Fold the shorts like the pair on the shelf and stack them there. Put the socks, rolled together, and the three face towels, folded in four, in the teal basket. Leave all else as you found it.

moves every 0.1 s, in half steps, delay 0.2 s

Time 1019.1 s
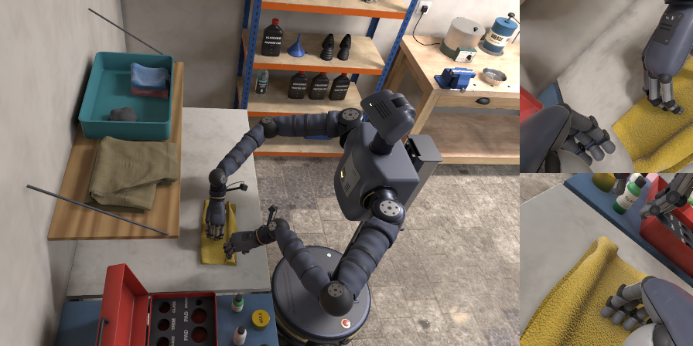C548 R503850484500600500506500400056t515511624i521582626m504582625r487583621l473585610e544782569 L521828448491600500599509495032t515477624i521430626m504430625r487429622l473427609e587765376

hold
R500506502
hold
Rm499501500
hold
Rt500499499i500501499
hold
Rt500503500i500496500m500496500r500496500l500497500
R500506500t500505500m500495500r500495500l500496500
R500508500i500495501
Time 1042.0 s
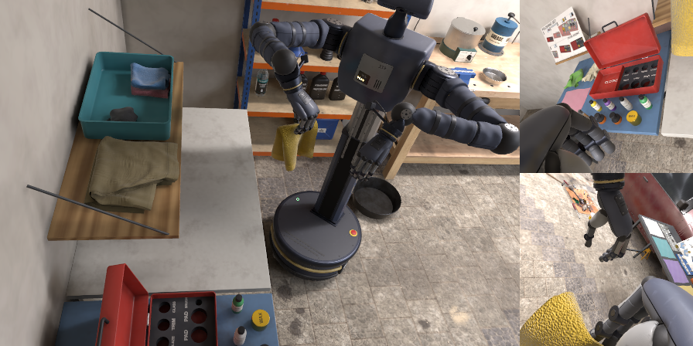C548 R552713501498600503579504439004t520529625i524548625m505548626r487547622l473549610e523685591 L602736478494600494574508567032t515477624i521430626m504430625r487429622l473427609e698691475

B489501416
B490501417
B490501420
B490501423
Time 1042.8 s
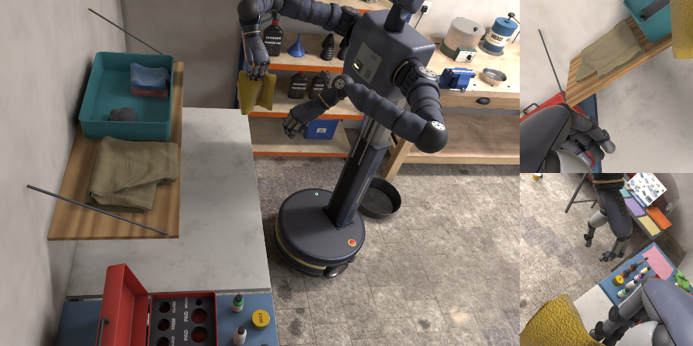C548 R522713564499600503541504409004t517530625i524548625m505549626r487547622l473549610e538685656 L555736521492600498597508525032t515477624i521430626m504430625r487429622l473427609e640691473

B493500446
B494500452
L502500498 B495500457
R502500498 B495500464
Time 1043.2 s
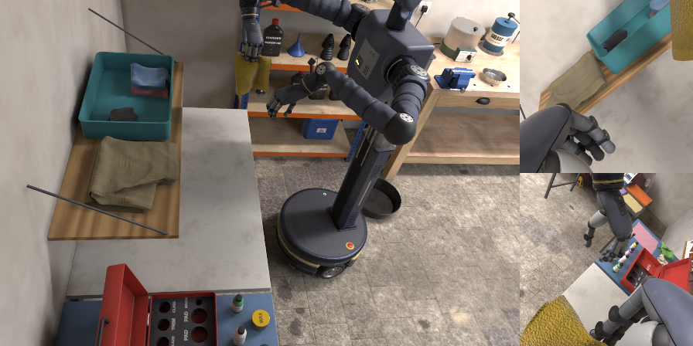C548 R519713589500600504525504403004t516530625i524548625m505549626r487547622l473549610e550685676 L544736541492600499599508508032t515477624i521430626m504430625r487429622l473427609e621691479

L502500498 B496500471
R502500498 B497500478
B498500485
R499500496 L501500496 B499500492
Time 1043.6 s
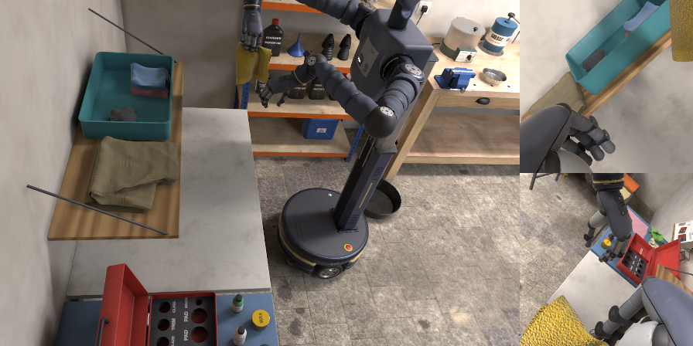C548 R519713603500600504515504401004t515530625i524548625m505549627r487547622l473549610e558685686 L540735553492600500600508498032t515477624i521430626m504430625r487429622l473427609e610691483

hold
hold
L500500500
R502498500
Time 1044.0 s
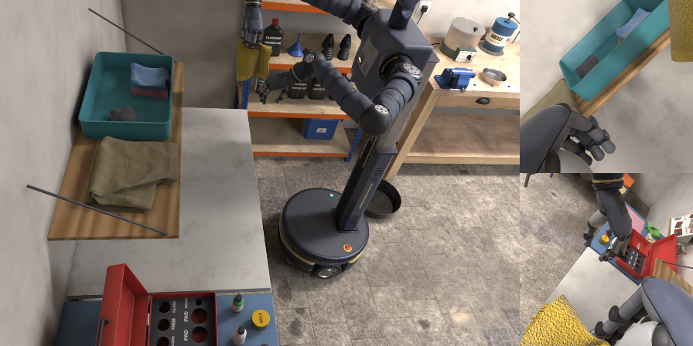C548 R520713606500600504513504401004t515530625i524548625m505549627r487547622l473549610e559685688 L539736555492600500600508495032t515477624i521430626m504430625r487429622l473427609e609691484

hold
hold
hold
hold
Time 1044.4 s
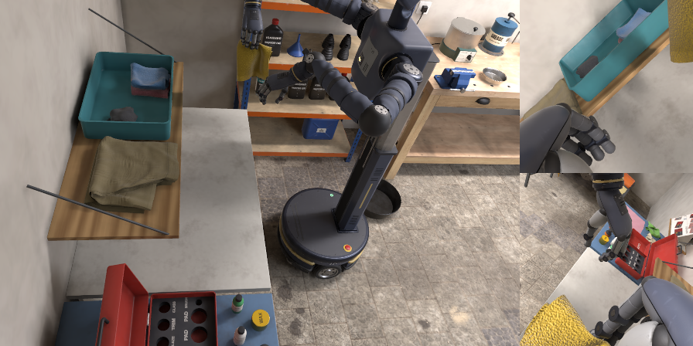C548 R520713606500600504513504401004t515530625i524548625m505549627r487547622l473549610e559685687 L539736555492600500600508495032t515477624i521430626m504430625r487429622l473427609e609691484

hold
hold
hold
hold
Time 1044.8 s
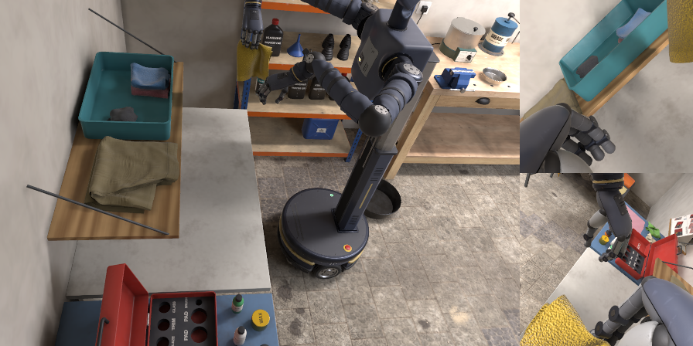C548 R520713606500600504513504401004t515530625i524548625m505549627r487547622l473549610e559685687 L539736555492600500600508495032t515477624i521430626m504430625r487429622l473427609e609692484

hold
hold
hold
B501500500
B506500500
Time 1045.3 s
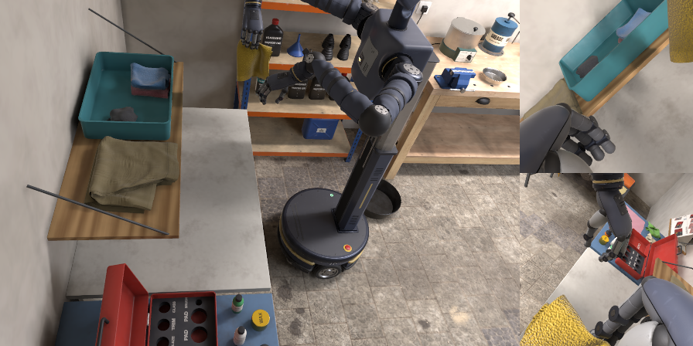C548 R520713606500600504513504401004t515530625i524548625m505549627r487547622l473549610e559685687 L539736555492600500600508495032t515477624i521430626m504430625r487429622l473427609e609692484

B515500499
B525500499
B534500498
B543500498
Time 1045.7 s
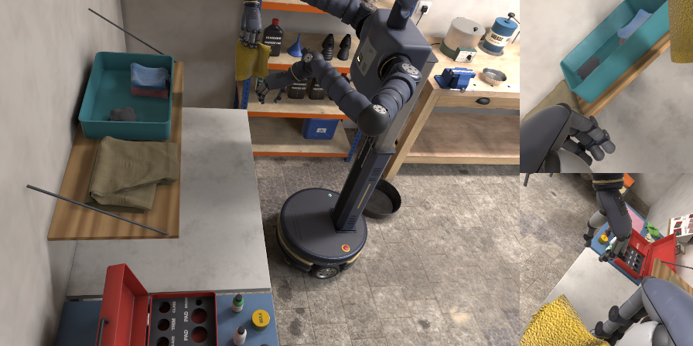C548 R516712605500600504513504401004t515530625i524548625m505549627r487547622l473549610e553685687 L535735555491600500599509495032t515477624i521430626m504430625r487429622l473427609e603691483

B550500498
B556500497
B560500497
B563500497
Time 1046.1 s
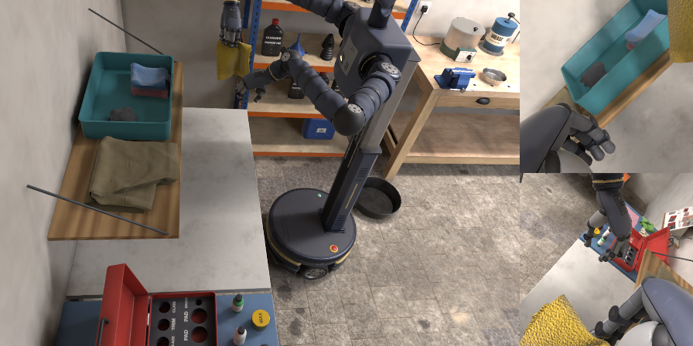C548 R493713603500600504512504401003t515530625i524548625m505549627r487547622l473549610e533685685 L512736552491600500600509495032t515477624i521430626m504430625r487429622l473427609e582692481

B563500498
B563500497
B561500497
B556500498
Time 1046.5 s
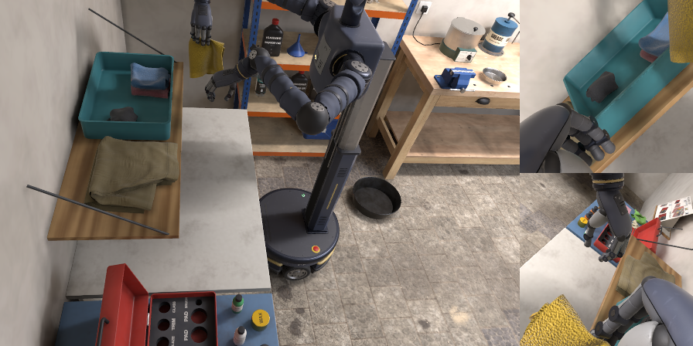C548 R466713601500600504512504401003t515530625i524548625m505549627r487547622l473549610e507685682 L485736550492600501599508494032t515477624i521430626m504430625r487429622l473427609e554692478

B550500498
B544500498
B536500498
B526500499
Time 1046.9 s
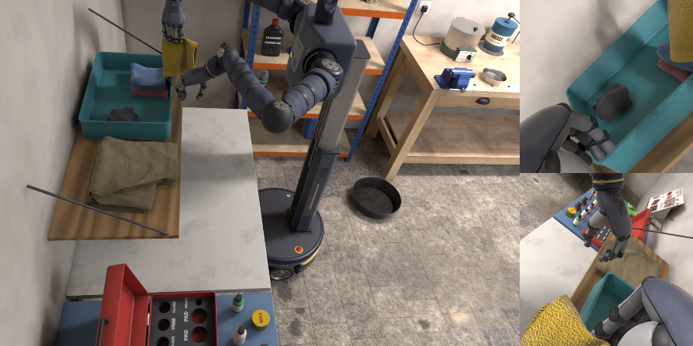C548 R444713599500600504511504401003t515530625i524547625m505549627r487547622l473549610e485685680 L462736548492600501599508493032t515477624i521430626m504430625r487429622l473427609e532691476

B516500500
B507500500
hold
hold
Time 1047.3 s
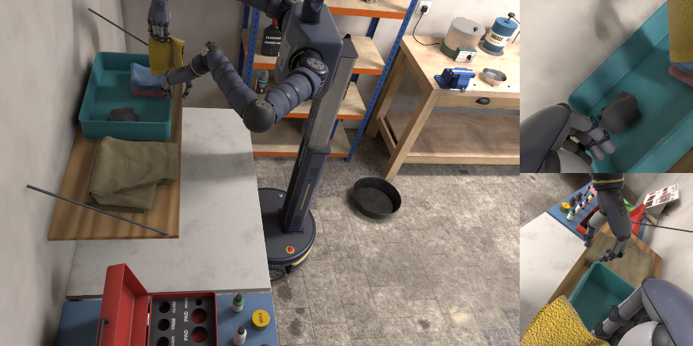C548 R435713599501600504511504401003t515530625i524547625m505549627r487547622l473549610e478685680 L454736548492600501599508493032t515477624i521430626m504430625r487429622l473427609e523691475

hold
hold
hold
hold
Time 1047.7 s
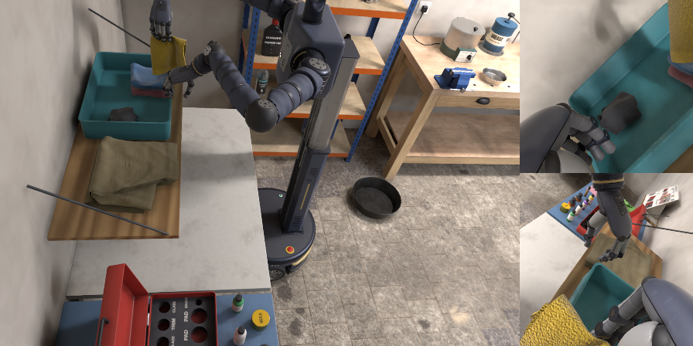C548 R437713599500600504511504401003t515530625i524547625m505549627r487547622l473549610e478685680 L455735548491600501599509493032t515477624i521430626m504430625r487429622l473427609e523691475

hold
hold
hold
hold
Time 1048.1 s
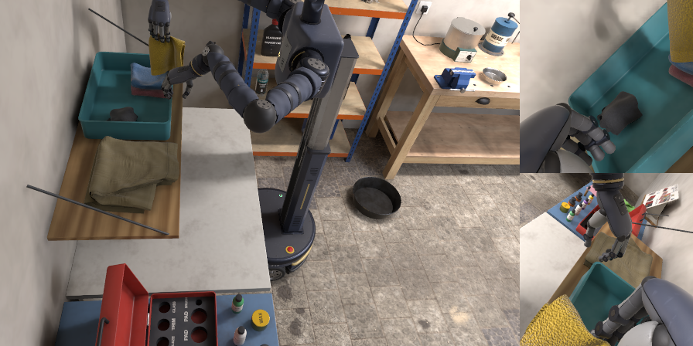C548 R437713599500600504511504401003t515530625i524547625m505549627r487547622l473549610e478685680 L455736548492600501599508493032t515477624i521430626m504430625r487429622l473427609e523692475

hold
hold
R495498505
R492498512
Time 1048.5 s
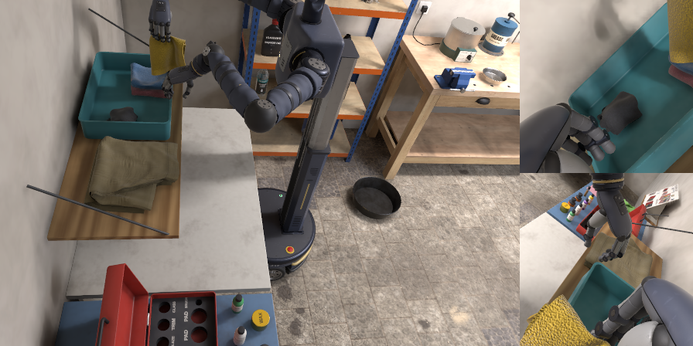C548 R437713599500600504511504401003t515530625i524547625m505549627r487547622l473549610e478685680 L455736548492600501599508493032t515477624i521430626m504430625r487429622l473427609e524692475

R484496523
R473494533502500500500
R468494538502500502500
R468496538
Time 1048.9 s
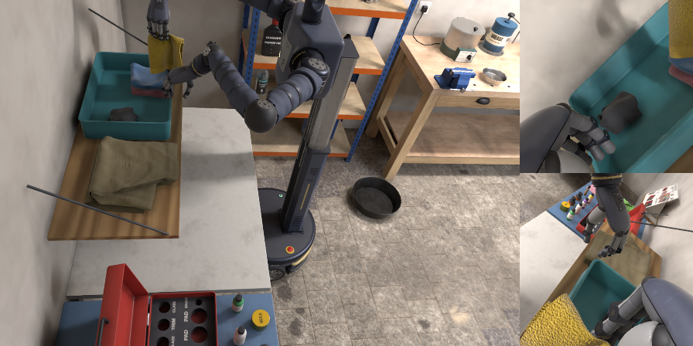C548 R433712603500600504511504401003t515530625i524547625m505549627r487547622l473549610e478685680 L455735548492600501599509493032t515477624i521430626m504430625r487429622l473427609e524691475

R471496540502500502500
R473496539
R474496537502498500500
R474498537502498500500
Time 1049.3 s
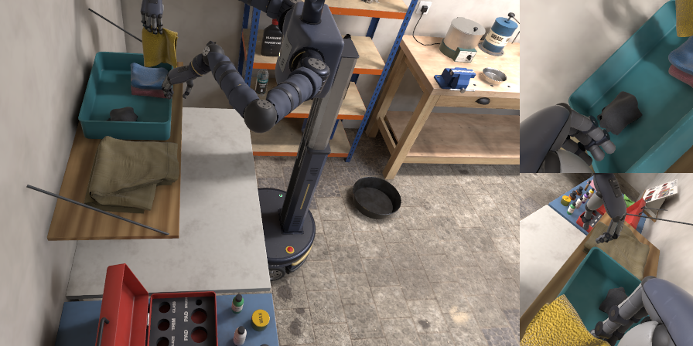C548 R426711612499600505511505401003t515530625i524547625m505549627r487547622l473549610e478685681 L455736548492600501599508493032t515477624i521430626m504430625r487429622l473427609e523692475

R475500539504500501500
R473500541e502490500
R473500541502500502500
R475500543504500501500
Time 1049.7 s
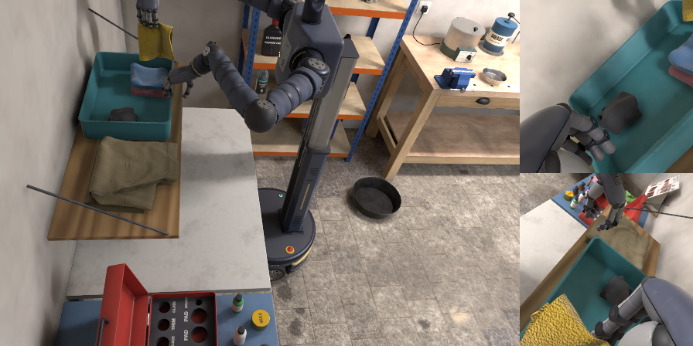C548 R421711620499600507512507401003t515530625i524547625m505549627r487547622l473549610e478685680 L455736548492600501599508493032t515477624i521430626m504430625r487429622l473427609e523692475

R475500543
R475500543504500499500
R477502541
R481504540504500501500
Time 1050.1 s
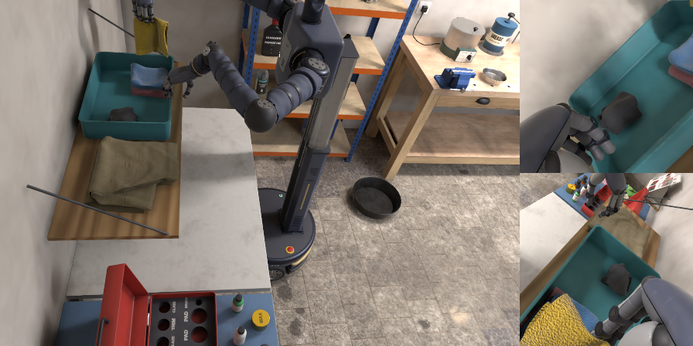C548 R415711630499600509512510401003t515530625i524547625m505549627r487547622l473549610e478684678 L455736548492600501599508493032t515477624i521430626m504430625r487429622l473427609e523692475

R485504543504500501500
R490504545506500501500
R492512546506500501500
R494522546506500501500
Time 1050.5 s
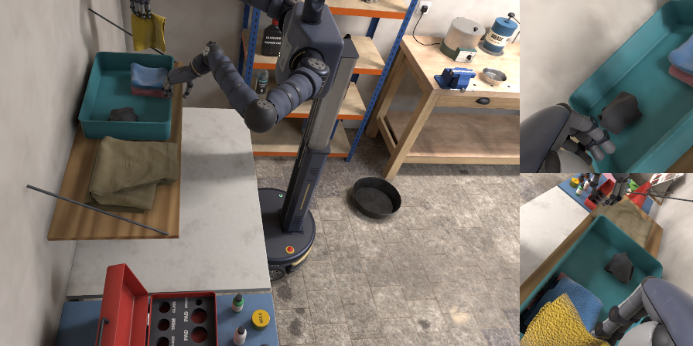C548 R411713639499599512512512401003t515530625i524547625m505549626r487547622l473549610e477683677 L455736548492600501599508493032t515477624i521430626m504430625r487429622l473427609e523692475

R496530535508500501500
R500536520508500501500i496489495e503508518
R501542506508500501500
R502546498506500501500t502528490
